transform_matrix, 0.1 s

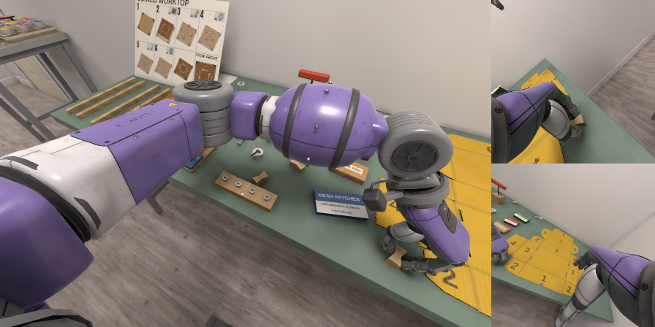R 277 -417 284, 0 0 -100, 99 -17 0, 96, tips 15 -12 123, 21 106 124, 4 106 125, -13 107 122. L 390 -161 20, 0 0 -100, 23 97 0, 15, tips 15 -31 124, 24 -60 126, 7 -62 125, -10 -40 66. Base. Head 28 49. Camera 177 37 379, 58 31 -76, 47 -88 0
right matrix: 0.171 0.985 0.001 0.277 0.985 -0.171 0.000 -0.417 0.000 0.001 -1.000 0.284; gripper: 0.096; thumb: 0.015 -0.012 0.123; index: 0.021 0.106 0.124; middle: 0.004 0.106 0.125; ring: -0.013 0.107 0.122
left matrix: -0.972 0.234 -0.004 0.390 0.234 0.972 0.000 -0.161 0.004 -0.001 -1.000 0.020; gripper: 0.015; thumb: 0.015 -0.031 0.124; index: 0.024 -0.060 0.126; middle: 0.007 -0.062 0.125; ring: -0.010 -0.040 0.066
base: 0.000 0.000 0.000
head: 0.490 0.856

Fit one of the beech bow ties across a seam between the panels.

right matrix: 0.171 0.985 0.001 0.277 0.985 -0.171 0.000 -0.417 0.000 0.001 -1.000 0.283
left matrix: -0.972 0.234 -0.004 0.390 0.234 0.972 -0.001 -0.161 0.004 -0.002 -1.000 0.021; gripper: 0.007; thumb: 0.015 -0.034 0.124; index: 0.024 -0.054 0.126; middle: 0.007 -0.057 0.125
